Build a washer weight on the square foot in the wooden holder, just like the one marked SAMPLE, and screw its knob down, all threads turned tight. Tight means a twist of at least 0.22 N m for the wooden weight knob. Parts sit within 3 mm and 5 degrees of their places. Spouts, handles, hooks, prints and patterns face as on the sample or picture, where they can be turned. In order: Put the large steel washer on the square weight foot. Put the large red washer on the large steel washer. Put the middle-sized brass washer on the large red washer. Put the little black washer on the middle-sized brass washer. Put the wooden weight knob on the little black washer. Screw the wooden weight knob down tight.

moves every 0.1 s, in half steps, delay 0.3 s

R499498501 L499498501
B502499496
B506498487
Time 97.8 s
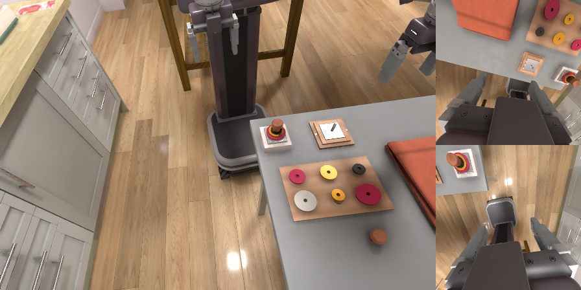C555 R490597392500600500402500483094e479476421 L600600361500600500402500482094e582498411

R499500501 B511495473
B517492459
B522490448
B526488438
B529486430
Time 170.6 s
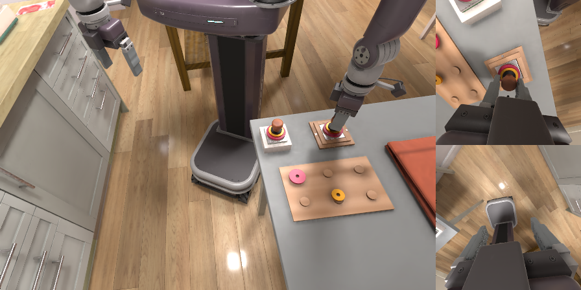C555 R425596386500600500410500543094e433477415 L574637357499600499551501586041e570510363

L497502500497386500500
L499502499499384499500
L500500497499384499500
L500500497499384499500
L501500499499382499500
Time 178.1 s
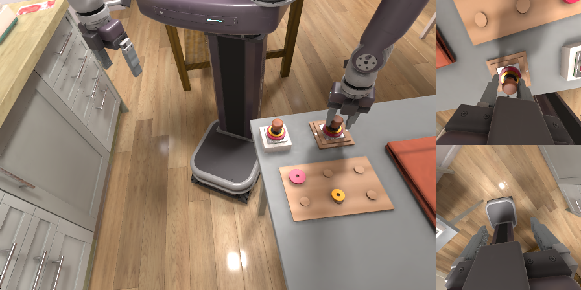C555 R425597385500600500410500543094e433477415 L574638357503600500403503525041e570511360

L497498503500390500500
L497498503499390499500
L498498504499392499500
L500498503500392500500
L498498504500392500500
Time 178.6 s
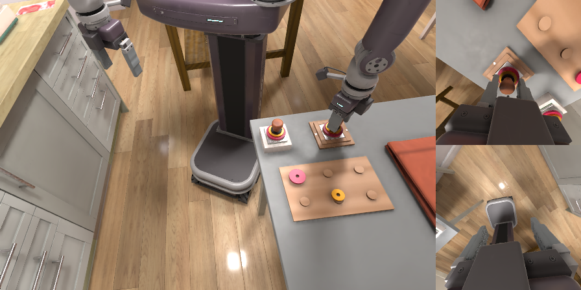C555 R425596385500600500410500543094e433477415 L574638357501600503427503432041e570511360

L497498503500390500500
L499498501499390499500
L499498501499390499500
L497498503500392500500
L497498503500390500500
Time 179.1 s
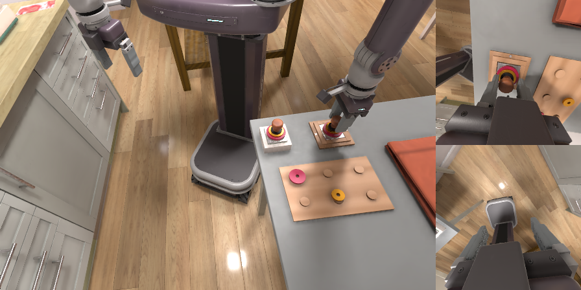C555 R425596385500600500410500543094e433477415 L574638357499600503517503402041e570511361

L499498501501394499500
L499498501500412497500
L499498501499438499500
L499498501500468500500
L499498501500490500500
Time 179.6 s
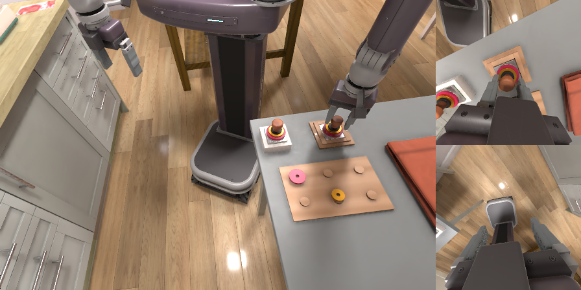C555 R425596385500600500410500543094e433477415 L574638357497600501592503461041e571511362

hold
hold
L499498501500522500460
L500498503500546500500
L500498503500574500500
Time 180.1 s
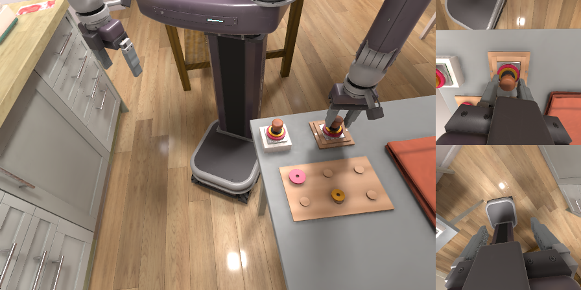C555 R425596385500600500410500543094e433477415 L574638357497600500599503490041e570511363

L501498501500596500500
L501498501499606501500
L503498500499608501500
L504498499500608500500
L506498497500608500500
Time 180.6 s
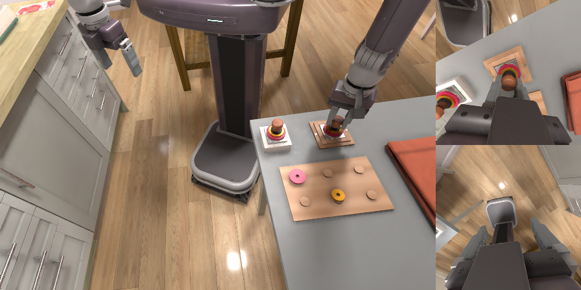C555 R425597385500600500410500543094e433477415 L573638357497600501583503444030e570511362

L506500497499608499500
L507500496499608499500
L507500493499608499500
L507500493499610499500
L508500490499610499500
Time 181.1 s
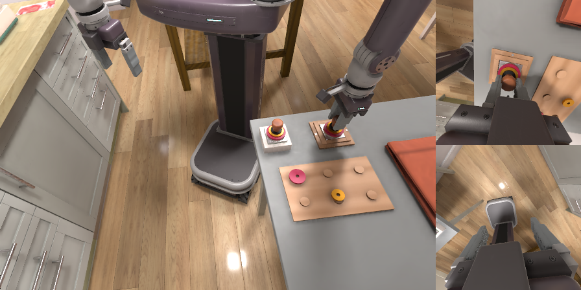C555 R425596385500600500410500543094e433477415 L573638358498600503501503400030e570511361

L508500490497608500500e494500503
Re501502501 L506500489497608500500e491500508
L505500488497608500500
L504500486497610500500
L504500486496608501500
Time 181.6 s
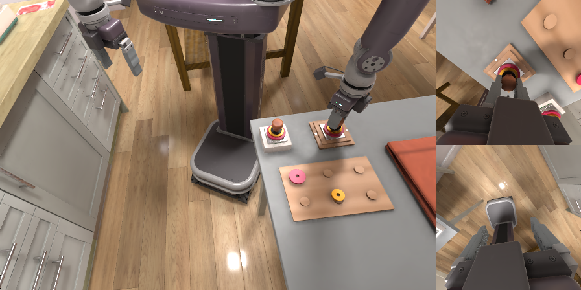C555 R425597386500600500410500543094e433477415 L573638359501600504418503443030e570511360

L502500485497608500500
L502500485497604500500
L499500484497588500500
L501500486494566500500
L499500487494550500500
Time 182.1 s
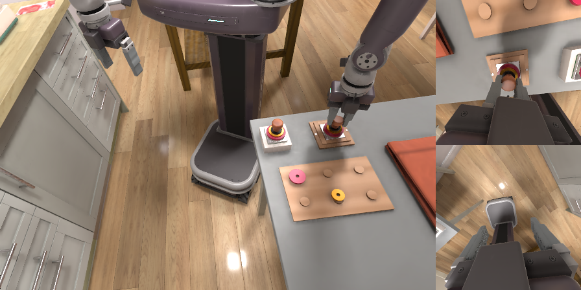C555 R426596386500600500410500543094e433477415 L574638359502600501406502535030e571511360

L501500486494542500500
L499500487494538500500
L499500487494536500500
L499500487494536500500
L499500487494536500500
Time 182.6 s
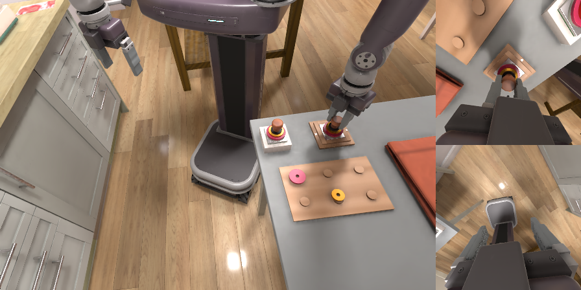C555 R426596386500600500410500543094e433477415 L574638359502600501442501581030e571511360

L499500487494534500500
L501500489493534498500
L499500490493534498500
L499500490493534498500
L500502492492534497500
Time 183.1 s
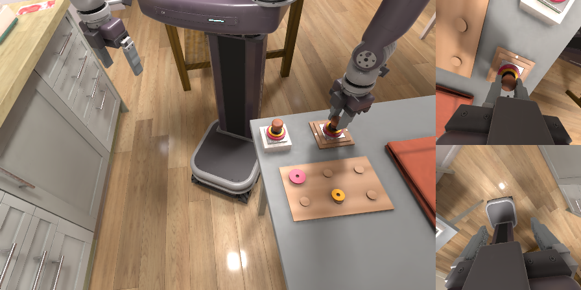C555 R426596386500600500410500543094e433477415 L574638358500600500472500596030e571511361

L500502492492534497500
L500502492492532497500
L500502492492532497500
L500502492490532495500
L500502492489532497500
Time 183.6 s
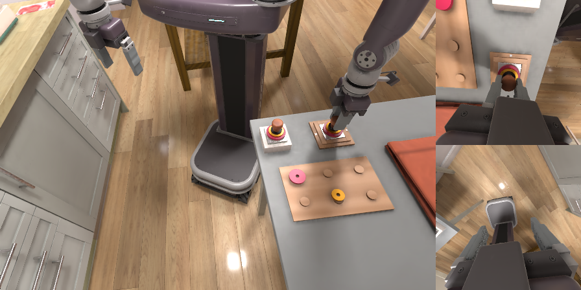C555 R426596386500600500410500543094e433477415 L574637358499600501505499600030e570511362

L500502492489532497500
L500502492490532498500
L499502490493536498500
L499502490492534500500
L499500490492522500500
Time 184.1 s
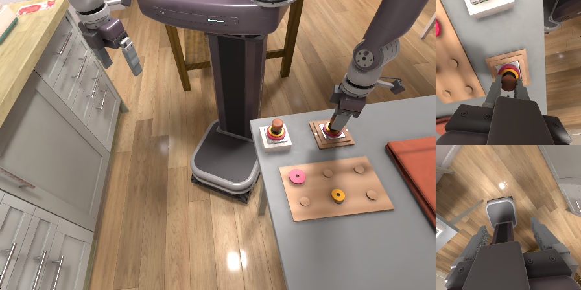C555 R425596386500600500410500543094e433477415 L574638358499600501535500594030e570511362

hold
L499500490493502498500
hold
L500500492
hold
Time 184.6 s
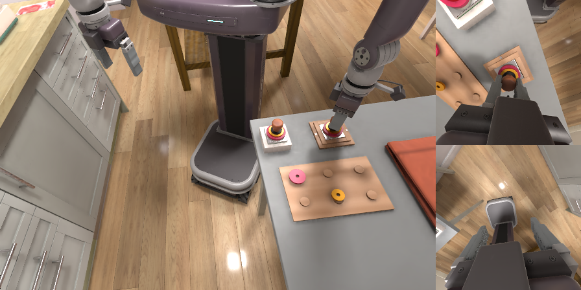C555 R425596386500600500410500543094e433477415 L574638358498600501555500583030e570511362

L499500499500500500500
hold
hold
hold
L499498501500500500500
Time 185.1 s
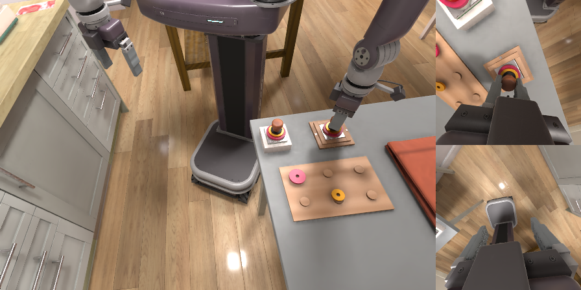C555 R425596385500600500410500543094e433477415 L574638358498600501556500583030e570511363

hold
hold
hold
L499498499499496499512
L499498496495482497500
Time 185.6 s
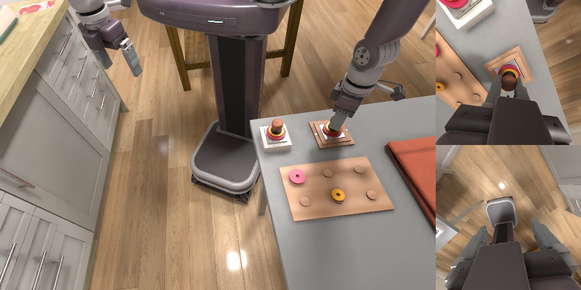C555 R425596385500600500410500543094e433477415 L574638358498600500556501583030e571511362

L502500493495462497500
L502498496497438500500
L500498500500420500500
L500498500500412500500
L500498500500410500500
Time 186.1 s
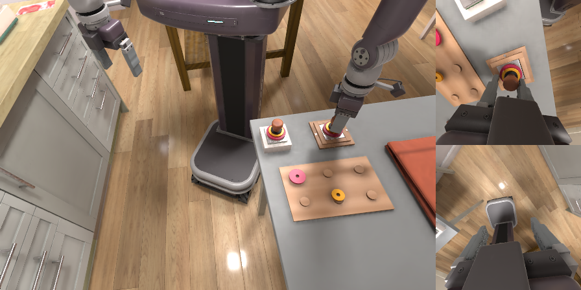C555 R425596385500600500410500543094e433477415 L574638357500600498539502592042e570511363

L497500500500410500500
L497500500499412499500
L499498499499428499500
L500498497500448500500
L501498499500470500500
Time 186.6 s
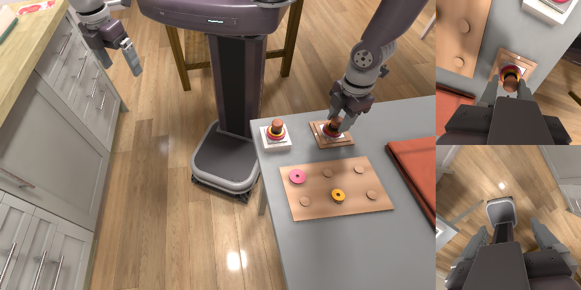C555 R425596385500600500410500543094e433477415 L574638357501600498462502592042e571511361

hold
hold
hold
L500498497499516499460
L499498499499530499460
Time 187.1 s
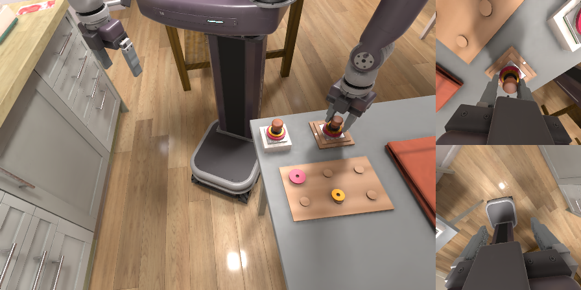C555 R425596385500600500410500543094e433477415 L574638357502600499434502575042e571511361

L500498497499538499460
L506498492497538500500
L506498492497538500500
L506498492497538497500
L506498492497540497500
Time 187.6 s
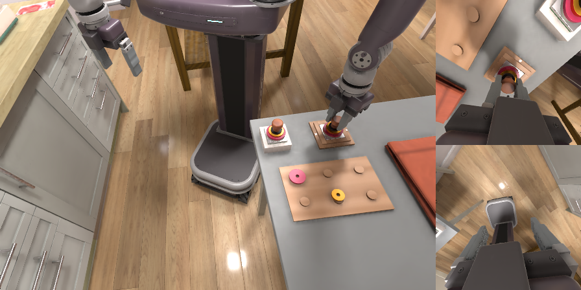C555 R425596386500600500410500543094e433477415 L573638358501600499450501586030e571511361

L506498492496540498500
L506498492496538498500
L505498490495538497500
L505498490495538497500
L505498490496540498500
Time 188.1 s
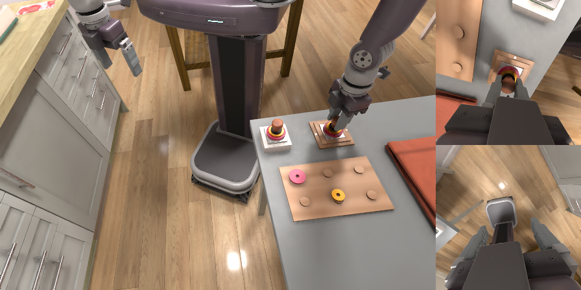C555 R425596386500600500410500543094e433477415 L573638358500600500481500598030e571511361

L506498489496540498500
L505498490493538498500
L505500490492538497500
L505500490493538498500
L505498488493538498500
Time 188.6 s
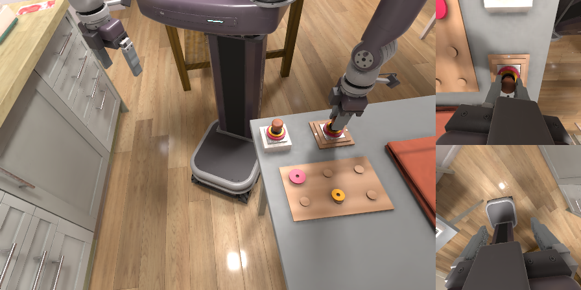C555 R425596386500600500410500543094e433477415 L573638358499600501514499599030e570511362

L505498488493538498500
L505498488493540498500
L505500488493538498500
L505500488493524498500
hold
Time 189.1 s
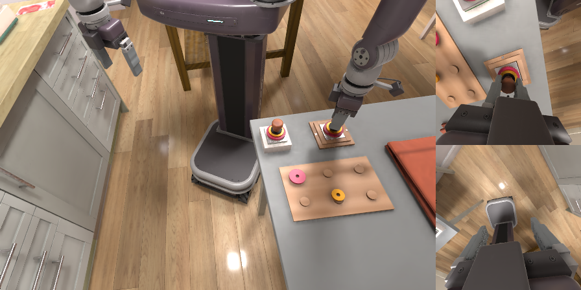C555 R425596386500600500410500543094e433477415 L573638359498600501545500589030e570511363

hold
L499500499500500500500
hold
hold
hold
